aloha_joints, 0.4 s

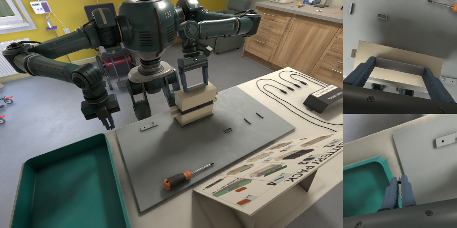R joints 88 72 -89 114 -92 89 -134, 403 -336 133, 1 -1 -100, 7 100 0, 8. L joints 92 24 -85 117 -105 96 91, 414 37 193, 35 0 -94, -1 -100 -1, 89. Torso joints 434. Base. Camera 865 -293 571, -65 30 -70, 45 89 -3
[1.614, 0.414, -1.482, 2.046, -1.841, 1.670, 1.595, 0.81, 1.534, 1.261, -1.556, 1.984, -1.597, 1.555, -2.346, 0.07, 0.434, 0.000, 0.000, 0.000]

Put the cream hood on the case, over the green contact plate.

[1.573, 0.417, -1.521, 2.057, -1.900, 1.642, 1.610, 0.72, 1.534, 1.261, -1.556, 1.984, -1.597, 1.555, -2.345, 0.00, 0.434, 0.000, 0.000, 0.000]
